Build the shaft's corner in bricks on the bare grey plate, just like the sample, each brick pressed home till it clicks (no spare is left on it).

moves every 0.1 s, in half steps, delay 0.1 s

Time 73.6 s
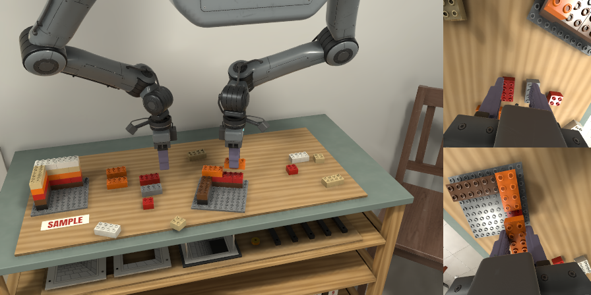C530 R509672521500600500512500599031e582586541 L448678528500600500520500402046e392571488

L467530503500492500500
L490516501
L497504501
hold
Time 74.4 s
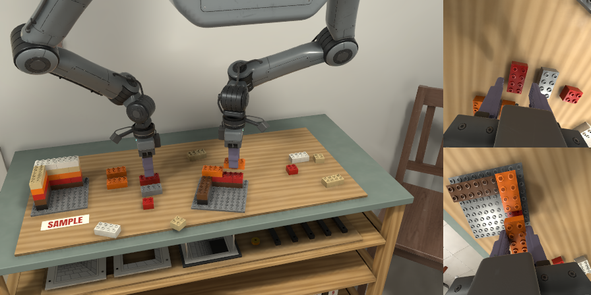C530 R509673521500600500512500599031e582586541 L440685528500600500526500403046e393572488

R497530501 L502530501500502500500
R493530503 L500526500
R493522503 L500518500500500500460
R496512500 L500508500500500500460
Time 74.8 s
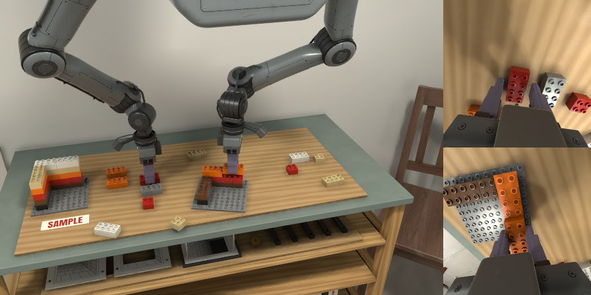C530 R508678521500600500512500599031e580586541 L441691529500600500525500403046e396574488

R499506497 L501502498500500500460
R502504501 L500500500500500500460
R501502503500502500500 L498500499500500500469
R500502500
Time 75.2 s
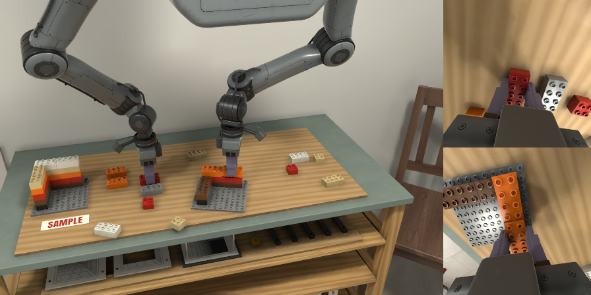C530 R508680521500600500512500599031e580586541 L441692529500600500525500403031e396574489

R500502496
R501502498
R502504501500500500500
R505516503
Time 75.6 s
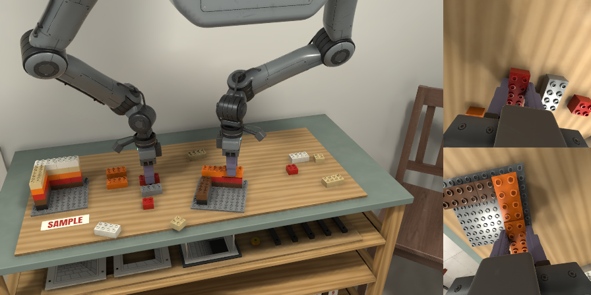C530 R508680521500600500513500599031e580586541 L441692529500600500525500403030e396574488

R509526501
R509526501
hold
hold
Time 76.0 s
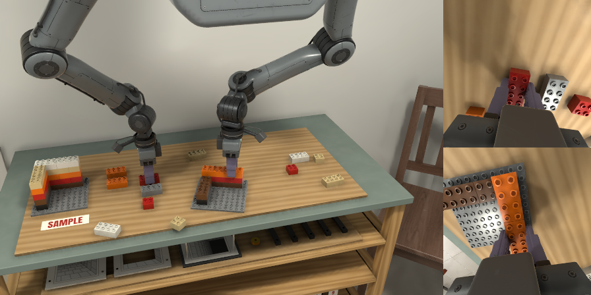C530 R508681521499600500513500599031e580586541 L441692529500600500525500403030e396574488

R506512502501500498515
R502504501
R502502501
R502500501 L500498500
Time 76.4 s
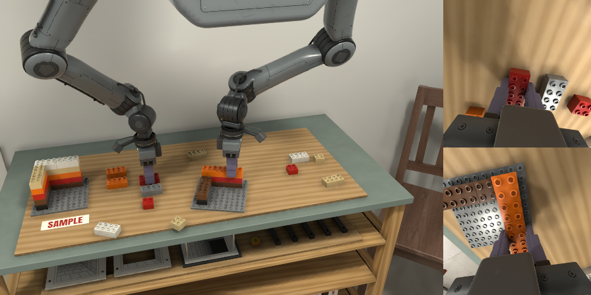C530 R508681521499600500513500599033e580586541 L441692529500600500525500403030e396574488

L500488500
R498496499 L500474500
R498486499e498496503 L502448501500498500500
R500474500e501496503 L508426498500494500500
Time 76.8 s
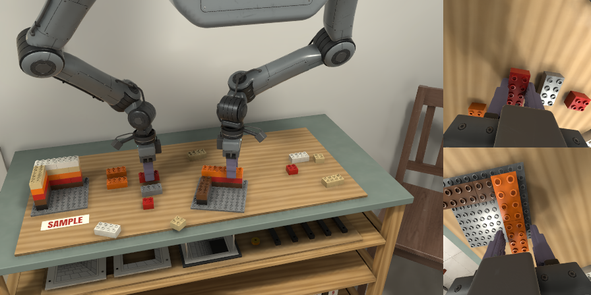C530 R508680520500600500513500599046e580586541 L441687528500600500526500403030e395573488

R502476501 L528426489500480500500
R508486503498504499500 L554442478500460500500
R530492509498520499500 L586468465498438499500
R555498521500538500500 L612490457498420499500
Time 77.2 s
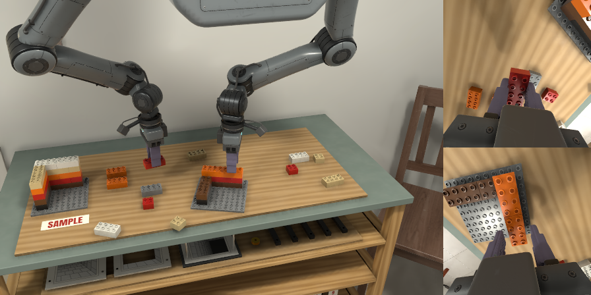C530 R510675522500600500519500598046e584586540 L452672524500600500553500415030e394573483

R593502536500562500500 L625500452500410500500e573564475
R619502547500582500500 L624500451500410500500
R630500552500590500500e625452478 L609500458500420500500
R629502554500592500500e614442477 L590502462500432500500
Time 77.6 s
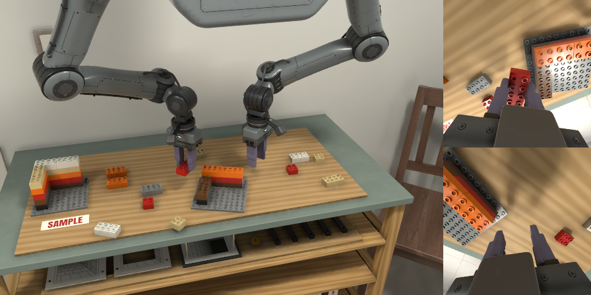C530 R531676530500600500563500577046e601582537 L476672515500600500591500459030e406584478

R619518552500586500500e592448475 L557502477500456500500
R604532542500572500500 L528500489500478500500
R566534530502548501500 L507500497
R533530516502524501500 L501500498500498500500
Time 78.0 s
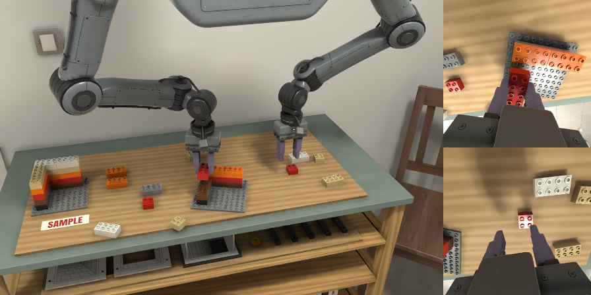C530 R556680540500600500596500527046e622571532 L487672510500600500599500487030e417590472

R511518505500508500500
hold
hold
hold
R499512497500500500500 L499502502
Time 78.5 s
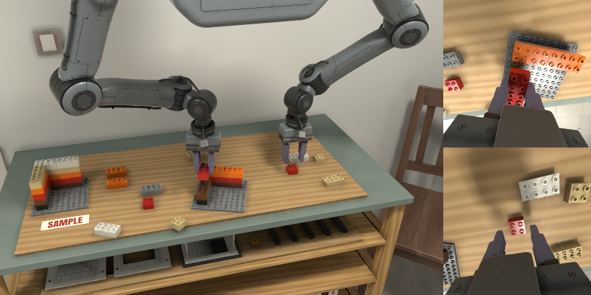C530 R558683541500600500598500521046e623570530 L487672510500600500599500487030e417590471

R499526497500502500500 L500506504
R500532500 L500520504
R500530500 L498530506
R500522500 L499528509
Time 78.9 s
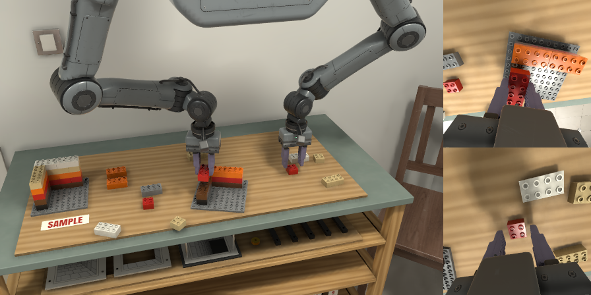C530 R558689541500600500598500520046e620573530 L487676511500600500599500487030e417589474

R500516500500500500460 L502522508
R500510500500500500460 L500514504
R500502500500500500460 L498506499
R500500500500500500460 L502502497
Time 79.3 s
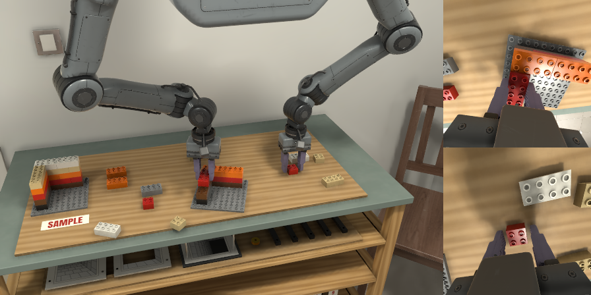C530 R558692541500600500598500520043e619574529 L487680512500600500599500487030e417589476

R501500498500500500469
R501500498 L501502498
L496502500
L498502499
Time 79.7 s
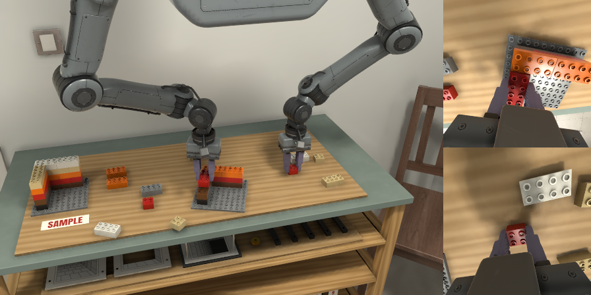C530 R558692541500600500598500520031e619574529 L487680512500600500599500487030e417589476

L501504498
L499516497
L496526495
L493526496
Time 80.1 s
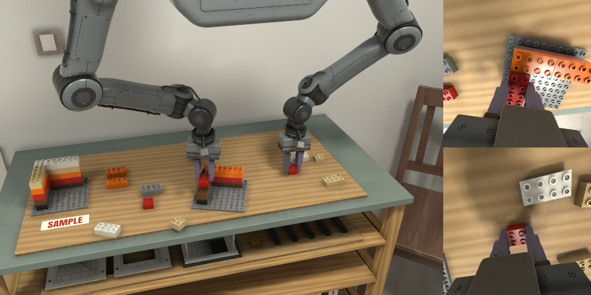C530 R558692541500600500598500520031e619574529 L487681512500600500599500487031e417589476

hold
hold
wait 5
L498512496499500502516
R501498498 L501504498
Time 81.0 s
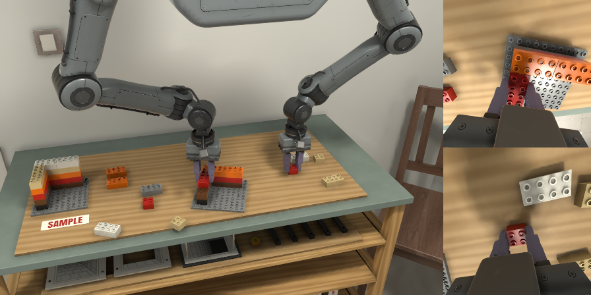C530 R558692541500600500598500520031e619574529 L487681512501600500599499487030e416589476

R501488498 L501502498
R500472500 L500500500
R497444501e522476509
R490422496e527470510 L500496500e498498506
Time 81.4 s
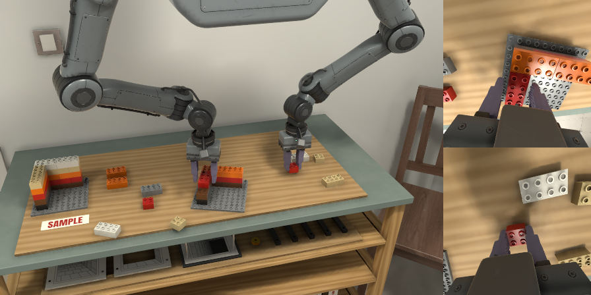C530 R558687541500600500598500520031e623571530 L487681512500600500599500487046e417589476

R470426481501504498500e508490503 L500484500
R442444465500508500500 L497470501500498500500
R409472449500512500500 L487462501500492500500
R390492438498514499500 L476460508500482500500
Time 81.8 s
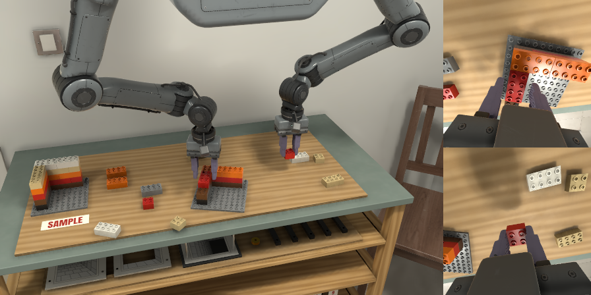C530 R549673535500600500599500516031e620574529 L486676512500600500599500489046e416589473

R379500430500514500500 L439474521500456500500
R379502430500514500500e405564463 L405492534500428500500
R377500429500516500500e400556463 L379500542499410502500
R377500432500516500500e399548462 L367500549500400500500
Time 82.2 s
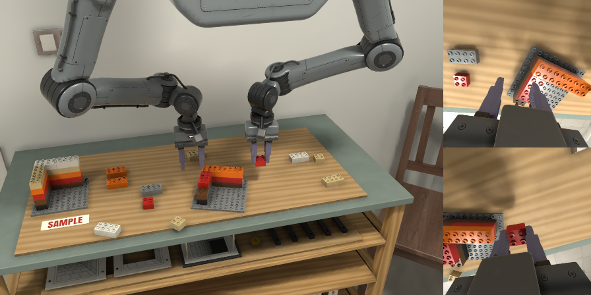C530 R526673522500600500600500506031e605586523 L474672516500600500598500521046e414588465

R380500431500516500500e399538465 L364500551500396500500
R382500432500516500500e398528471 L361500551500396500500
R395500441500514500500e406518481 L361504551502396501500
R412500449502510501500 L364512551501396503500
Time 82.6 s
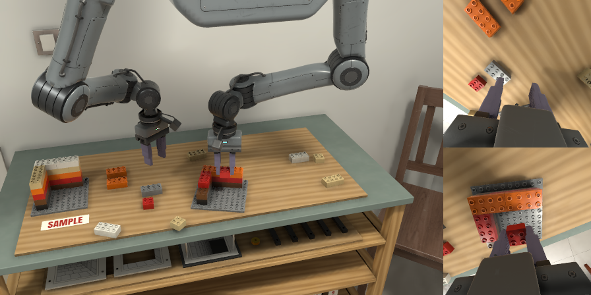C530 R499673507501600500600499494031e581595515 L444672527501600500554500584046e414587457

R442500468502506501500 L376534547499404502500e506506528
R474500486499504502500 L395552542500418500500e498504537
R492500495 L429548530502446501500
L464534515502474501500
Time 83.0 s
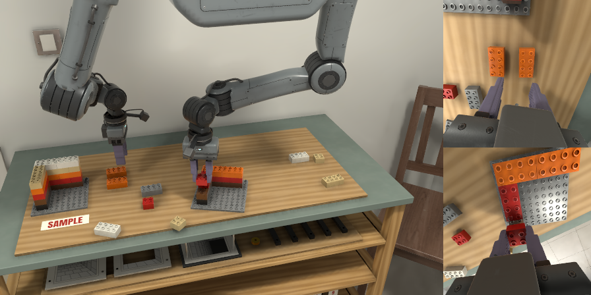C530 R485673499500600500599500488031e568596512 L414680538501600499479501598046e416589464

L487516506501490503500
hold
L501500503
hold
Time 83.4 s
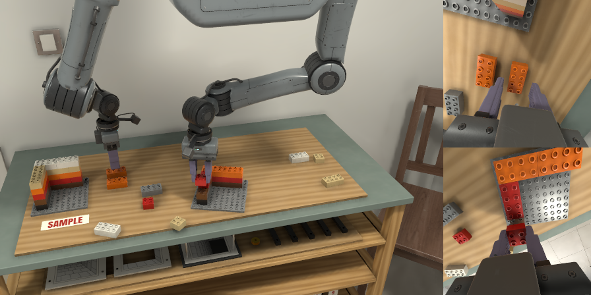C530 R485672499500600500599500488031e568596512 L411683539500600500471500596046e416589465

R500504500 L500502500
R502518501 L501514498
R503532502 L499526497
R504532505 L501530498
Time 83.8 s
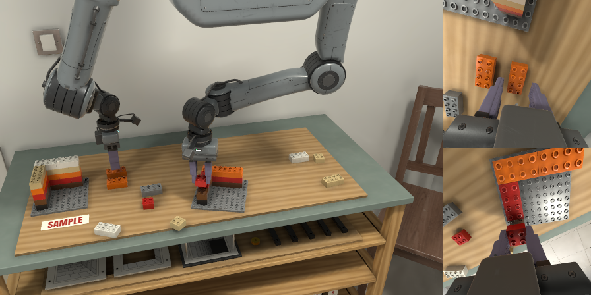C530 R485675499500600500599500488031e567596514 L411685539500600500471500596046e416589465

R500522507 L500528500
R498514503 L500524500
R497508501 L500516500500500500460
R501502498 L500508500500500500460
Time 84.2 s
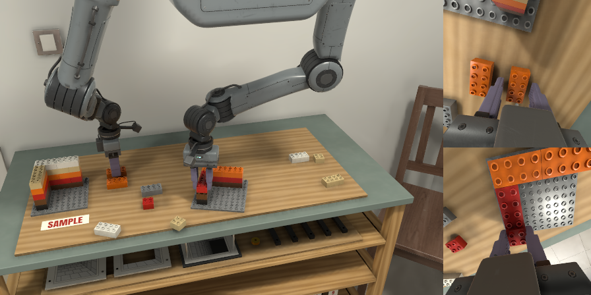C530 R485680500500600500599500488031e566595516 L411691539500600500471500596046e416589467

R506500499 L500502500500500500460
R501500498 L500500500
R496500500
R497500501 L500500500500500500469
